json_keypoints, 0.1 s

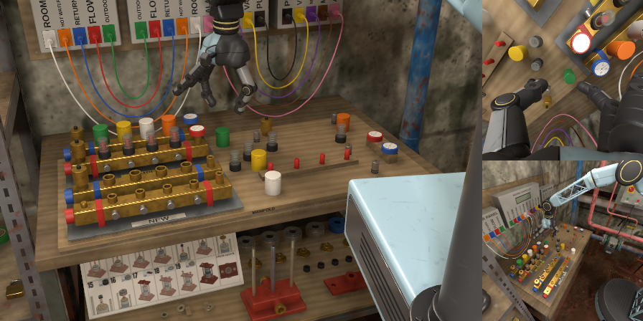R 855 339 149, 4 4 -100, 58 81 5, 55, tips 0 -40 176, 30 123 159, 0 38 178, -30 125 157. Camera -328 396 630, 88 -7 -48, -9 -100 -2
{"arm": {"points": [850.9, 334.3, 268.6, 833.5, 308.9, 146.8, 877.0, 369.6, 150.9], "thumb": [0.0, -40.1, 175.7], "index": [30.3, 122.9, 158.6], "middle": [0.0, 37.9, 177.9], "ring": [-30.3, 124.6, 157.1]}}

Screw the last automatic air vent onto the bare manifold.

{"arm": {"points": [879.4, 294.6, 267.7, 870.7, 264.6, 145.9, 892.9, 336.6, 149.9], "thumb": [0.0, -40.1, 175.5], "index": [30.3, 125.8, 155.9], "middle": [0.0, 37.6, 178.1], "ring": [-30.3, 123.7, 158.0]}}
